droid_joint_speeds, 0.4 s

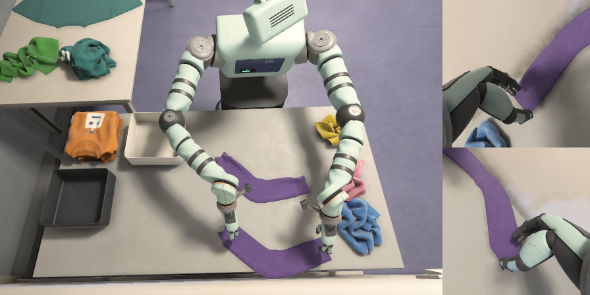R joints 98 44 -72 66 81 -69 65, 748 -133 805, 0 0 -100, 100 8 0, 39, tips 12 13 105, 18 65 106, 4 65 106. L joints 102 36 -77 42 84 -62 57, 805 167 804, 4 0 -100, -100 -6 -4, 39, tips 13 -14 104, 18 -66 105, 3 -66 106. Torso joints 107. Base. Camera 902 -149 1797, -42 -1 -91, 3 100 -3

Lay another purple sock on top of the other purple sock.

[-0.02, -0.06, -0.08, -0.14, 0.03, 0.19, -0.23, 0.51, 0.000, 0.000, 0.000, 0.000, 0.000, 0.000, 0.000, 0.000, 0.000, 0.00, -0.30, 0.04, -0.53, 0.02, 0.10, -0.18, 0.51, 0.000, 0.000, 0.000, 0.000, 0.000, 0.000, 0.000, 0.000, 0.000, -0.003, 0.000, 0.000, 0.000]
